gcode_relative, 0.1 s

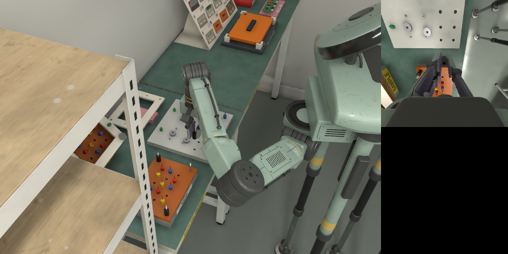R 566 -49 126, 0 -1 -100, -95 32 0, 13. Base. Camera 501 899 1094, 6 -71 -71, -100 -8 0

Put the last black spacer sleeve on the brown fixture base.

G91 G1 X1.5 Y21.7 Z-0.3 A0.0 B0.0 C0.0 S0.2
